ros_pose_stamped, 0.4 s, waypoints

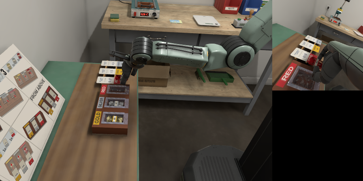R 700 -64 75, 26 -1 -97, -3 -100 0, 16, tips 22 31 129, 23 78 130, 8 53 82, -13 50 73. Base. Camera 635 721 613, 0 -80 -61, -100 -4 5
pose: {position: {x: 0.6998, y: -0.0637, z: 0.0748}, orientation: {x: 0.991, y: -0.016, z: 0.130, w: 0.004}}
gripper: {position: 0.0155}
thumb: {thumb_x: 0.0225, thumb_y: 0.0308, thumb_z: 0.1289}
index: {index_x: 0.0234, index_y: 0.0780, index_z: 0.1303}
middle: {middle_x: 0.0083, middle_y: 0.0528, middle_z: 0.0817}
ring: {ring_x: -0.0133, ring_y: 0.0495, ring_z: 0.0729}
base: {forward: 0.0000, left: 0.0000, turn_left: 0.000}

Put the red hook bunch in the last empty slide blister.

pose: {position: {x: 0.7158, y: -0.0108, z: 0.0690}, orientation: {x: 0.991, y: 0.016, z: 0.131, w: -0.004}}
gripper: {position: 0.0125}
thumb: {thumb_x: 0.0221, thumb_y: 0.0313, thumb_z: 0.1282}
index: {index_x: 0.0243, index_y: 0.0751, index_z: 0.1293}
middle: {middle_x: 0.0083, middle_y: 0.0531, middle_z: 0.0825}
ring: {ring_x: -0.0133, ring_y: 0.0495, ring_z: 0.0728}
base: {forward: -0.0004, left: 0.0000, turn_left: 0.000}
